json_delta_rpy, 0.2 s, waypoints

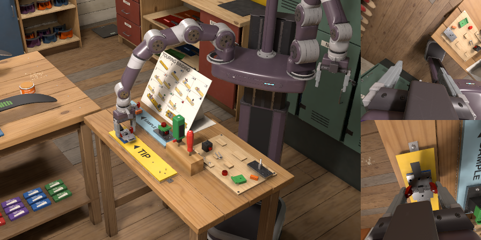R 369 -548 45, 0 0 -100, -86 51 0, 75. L 248 332 429, 0 0 -100, 0 -100 0, 94. Base. Camera 2002 431 1346, -77 -33 -55, -39 92 0

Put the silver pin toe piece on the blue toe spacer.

{"right": {"position": {"x": 0.0, "y": 1.0, "z": -4.3}, "rotation": {"roll": 0.0, "pitch": -0.1, "yaw": 0.0}, "grip": 0.69}, "left": {"position": {"x": -0.1, "y": -0.1, "z": 0.0}, "rotation": {"roll": -0.1, "pitch": 0.0, "yaw": 0.0}}, "base": {"forward": 0.1, "left": 0.0, "turn_left": 0.0}}
